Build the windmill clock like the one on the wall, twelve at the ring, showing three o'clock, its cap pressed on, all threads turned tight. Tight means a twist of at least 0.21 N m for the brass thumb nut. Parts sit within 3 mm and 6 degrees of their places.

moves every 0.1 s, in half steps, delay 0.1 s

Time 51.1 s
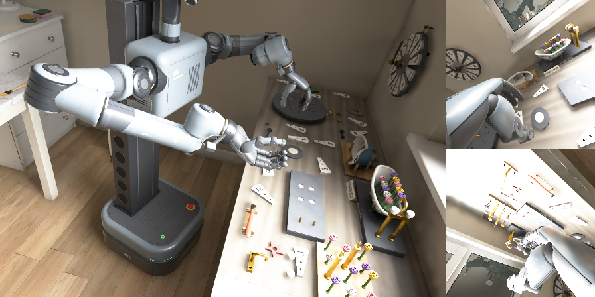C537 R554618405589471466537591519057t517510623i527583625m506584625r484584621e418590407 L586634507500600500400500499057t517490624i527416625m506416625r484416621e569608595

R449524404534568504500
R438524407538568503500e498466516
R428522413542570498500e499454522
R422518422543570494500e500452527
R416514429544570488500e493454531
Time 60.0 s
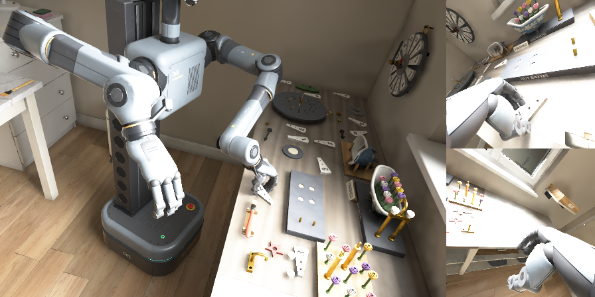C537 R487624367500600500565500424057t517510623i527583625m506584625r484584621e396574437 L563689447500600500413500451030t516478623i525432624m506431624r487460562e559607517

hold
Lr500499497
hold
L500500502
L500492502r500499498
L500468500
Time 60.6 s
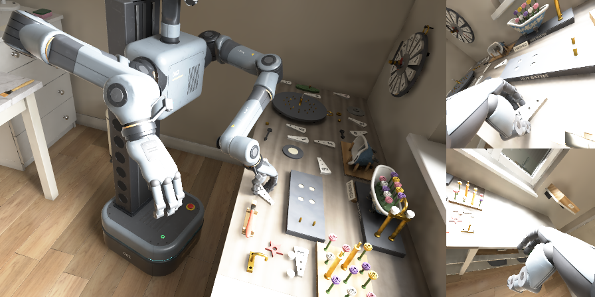C537 R487624367500600500565500424057t517510623i527583625m506584625r484584621e396574437 L563689447500600500413500451030t516478623i525432624m506431624r487459558e559606517

L500444500
L500424502
L500414502e503450513
L500408500e499444512
L500410500e490434508
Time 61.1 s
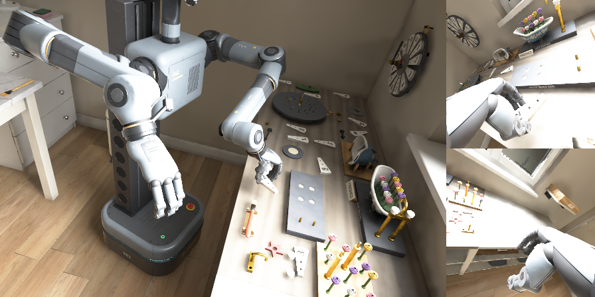C537 R487624367500600500565500424057t517510623i527583625m506584625r484584621e396574437 L563673447500600500413500451030t516478623i525432624m506431624r486458556e560598520

L498416500e484430508
L500420500e478430507
L500444500e483452504
L500468500
L500488500
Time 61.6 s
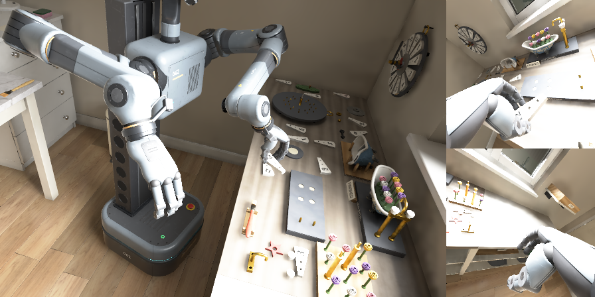C537 R487624367500600500565500424057t517510623i527583625m506584625r484584621e396574437 L563652447500600500413500451030t516478623i525432624m506431624r486458556e556581522

hold
L500500500
hold
hold
B500500504
B500500512
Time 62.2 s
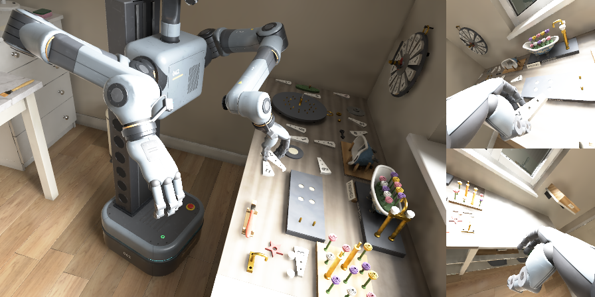C537 R487624367500600500565500424057t517510623i527583625m506584625r484584621e396573437 L563650447500600500413500451030t516478623i525432624m506431624r486458556e556580522

B500500522
R503500503 L503500503 B500500530
B500500537
L501500502 B500500545
R502498500 B500500552
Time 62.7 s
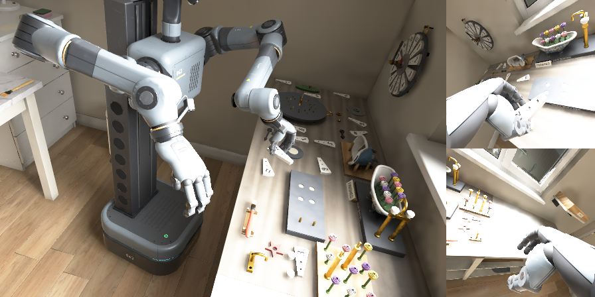C537 R504624371500600500572500431057t517510623i527583625m506584625r484584621e404573432 L571650459500600500418500443030t516478623i525432624m506431624r486458556e556580530

B500500558
L501500502 B500500563
R501500502500498500500 Lt504474493r500499500 B500500568
B500500573
B500500576
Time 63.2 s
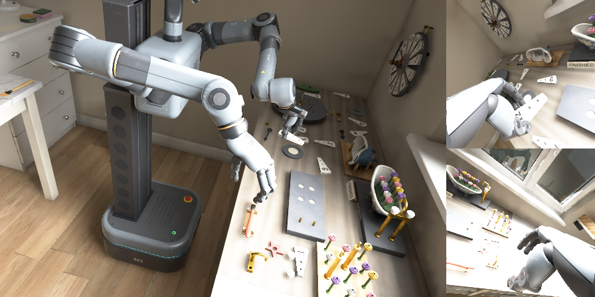C537 R543624389500600500588500453057t517510623i527583625m506584625r484584621e433574421 L585650491500600500436500423030t517478624i525432625m506431624r486457556e552580558

L500500502500498500500 B500500579
B500500582
B500500583
B500500583
B500500582
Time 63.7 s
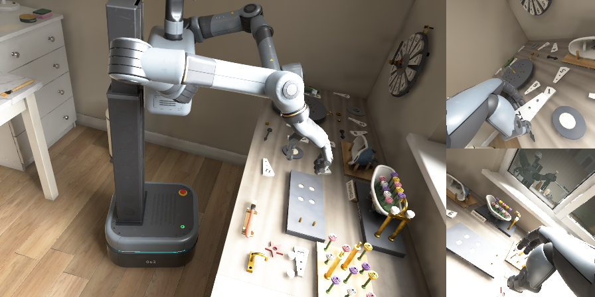C537 R578624418500600500598500479057t517510623i527583625m506584625r484584621e460574418 L590650528500600500460500408030t517478624i525432625m506431624r486457556e541581580

B500500581
B500500578
B500500575
B500500571
B500500566
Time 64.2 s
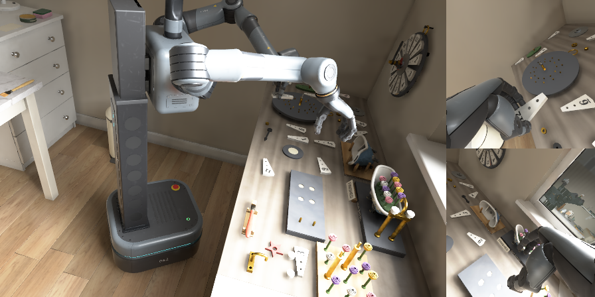C537 R605624458500600500600500509057t517510623i527583625m506584625r484584621e492574424 L585650567500600500489500401030t517478624i525432625m506431624r486457556e522581603

B500500559
L500498498 B500500553
B500500547
R499500498 B500500540
B500500532
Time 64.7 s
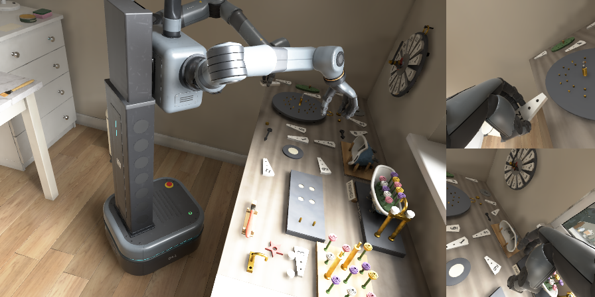C537 R616624490500600500596500529057t517510623i527583625m506584625r484584621e514574434 L574650592500600500510500400030t517478624i525432625m506431624r486457556e504581615

B500500524
R500500498 L500500498 B500500516
R501500496500502500500 L501500496500502500500 B500500507
B506500501
B518500499
